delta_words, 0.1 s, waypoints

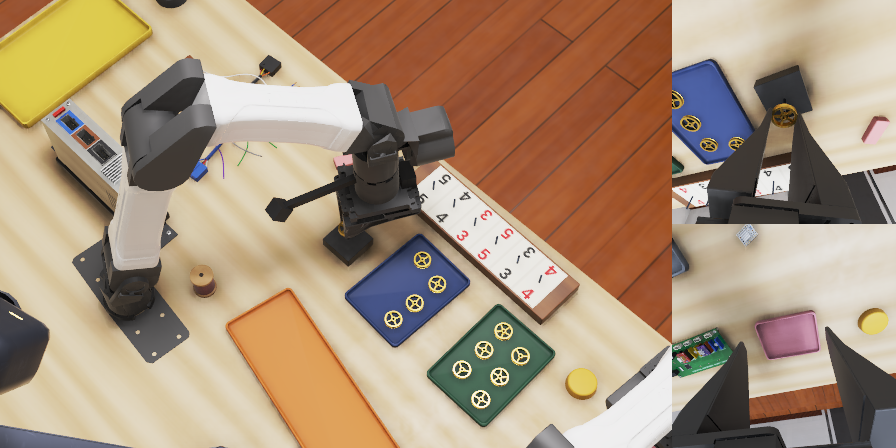R 322 1276 374, 0 100 -5, -63 4 78, 75. L -16 1332 712, 4 100 1, -21 0 98, 23. Camera 2191, -2 88 47, 100 2 0

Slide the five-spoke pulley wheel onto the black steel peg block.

L down 3 tipaway 0 close 10
